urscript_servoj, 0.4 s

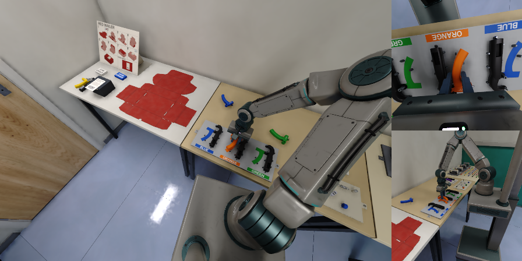R joints 28 43 47 129 -55 36 -105, 422 76 876, -6 1 -100, 23 97 -1, 21. Torso joints 564. Base. Camera -9 170 1562, 53 16 -84, 29 -96 0
servoj([0.4944, 0.7436, 0.8207, 2.2564, -0.9646, 0.6237, -1.8403])
rq_move(207)
set_torso([0.564])
set_base([0.000, 0.000, 0.0000])

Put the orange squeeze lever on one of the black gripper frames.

servoj([0.4934, 0.7535, 0.8080, 2.2557, -0.9793, 0.6037, -1.8315])
rq_move(255)
set_base([0.000, 0.000, 0.0002])
